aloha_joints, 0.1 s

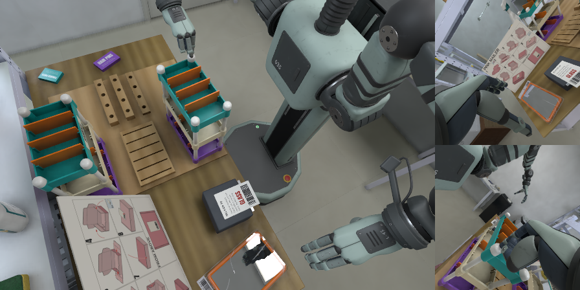R joints 135 55 68 110 32 -53 -89, 396 -104 1080, -5 27 -96, -6 96 28, 0, tips 18 37 68, 14 41 105, 5 37 62, -8 34 56. L joints 160 -3 -86 109 -76 -30 -19, 338 447 1118, 0 0 -100, -100 0 0, 81, tips 13 10 103, 18 -89 104, 3 -89 105, -11 -90 102. Torso joints 651. Base. Camera 575 385 1576, -24 -37 -90, -91 41 8
[2.790, -0.050, -1.496, 1.901, -1.327, -0.526, -0.324, 1.00, 0.013, 0.010, 0.103, 0.018, -0.089, 0.104, 0.003, -0.089, 0.105, -0.011, -0.090, 0.102, 2.350, 0.958, 1.179, 1.914, 0.563, -0.933, -1.553, 0.00, 0.018, 0.037, 0.068, 0.014, 0.041, 0.105, 0.005, 0.037, 0.062, -0.008, 0.034, 0.056, 0.651, 0.000, 0.000, 0.000]

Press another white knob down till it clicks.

[2.789, -0.052, -1.492, 1.895, -1.327, -0.527, -0.315, 1.00, 0.013, 0.010, 0.103, 0.018, -0.089, 0.104, 0.003, -0.089, 0.105, -0.011, -0.090, 0.102, 2.341, 0.951, 1.162, 1.921, 0.575, -0.922, -1.559, 0.00, 0.018, 0.037, 0.068, 0.015, 0.036, 0.103, 0.005, 0.037, 0.062, -0.008, 0.034, 0.055, 0.650, 0.000, 0.000, 0.000]
